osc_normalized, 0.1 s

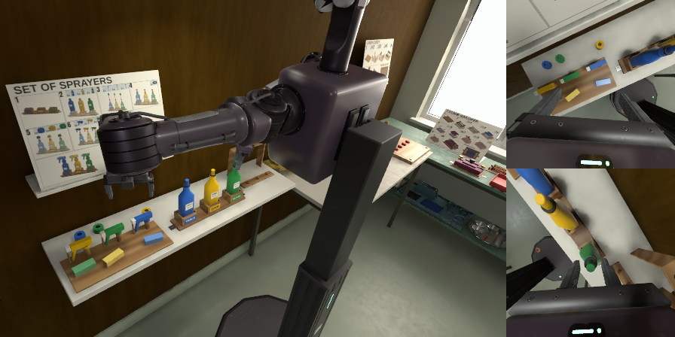R 431 -76 996, 10 15 -98, 86 -51 1, 40. L 423 397 1050, 23 -13 -96, -50 -87 0, 110. Base. Camera -351 731 1691, 55 -65 -53, -70 -70 13

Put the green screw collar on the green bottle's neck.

[0.000, -0.007, 0.012, 0.000, 0.000, 0.000, 0.27, 0.002, -0.001, 0.012, -0.001, 0.002, 0.014, -1.00, 0.000, 0.000, 0.000]
